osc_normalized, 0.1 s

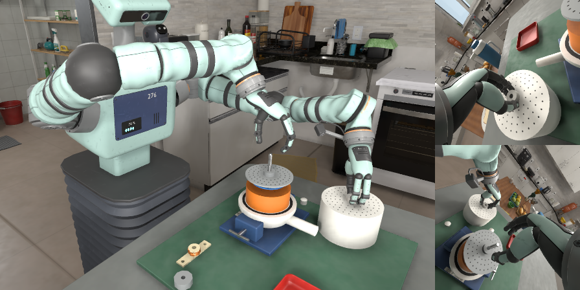R 528 26 223, 0 0 -100, 100 0 0, 52, tips 13 7 105, 20 72 106, 5 72 105. L 688 127 103, 0 0 -100, -64 76 0, 18, tips 13 -22 104, 21 -53 105, 5 -53 105. Base. Camera 848 -534 491, -59 70 -40, 76 65 0

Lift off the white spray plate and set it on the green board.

[-0.002, -0.011, 0.003, 0.000, 0.000, 0.000, -0.29, 0.000, 0.000, 0.000, 0.000, 0.000, 0.000, 0.000, 0.000, 0.000, -0.001, -0.008, 0.005, 0.000, 0.000, 0.000, 0.91, 0.000, 0.000, 0.000, 0.000, 0.000, 0.000, 0.000, 0.000, 0.000, 0.000, 0.000, 0.000]
